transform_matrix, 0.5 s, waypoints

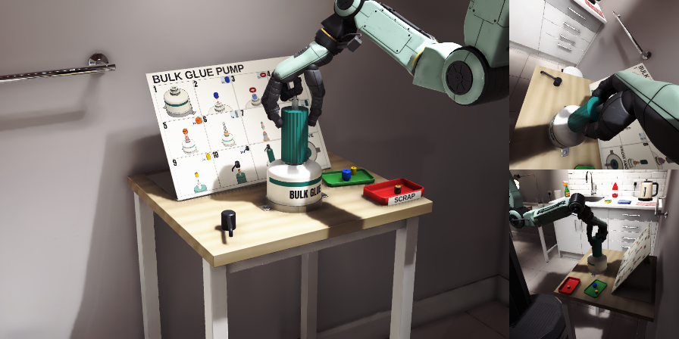R 549 113 194, 1 0 -100, 55 84 0, 50, tips 19 21 149, 31 89 150, 8 90 150, -13 51 68. Camera -647 963 607, 80 -50 -34, -53 -85 -1
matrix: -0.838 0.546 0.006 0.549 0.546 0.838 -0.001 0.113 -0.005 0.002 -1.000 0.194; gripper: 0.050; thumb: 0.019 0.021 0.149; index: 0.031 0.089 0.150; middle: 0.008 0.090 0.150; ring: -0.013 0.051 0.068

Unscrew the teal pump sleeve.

matrix: -0.999 -0.055 -0.002 0.550 -0.055 0.999 -0.002 0.113 0.002 -0.002 -1.000 0.194; gripper: 0.035; thumb: 0.019 0.037 0.146; index: 0.030 0.083 0.149; middle: 0.008 0.081 0.148; ring: -0.014 0.052 0.068
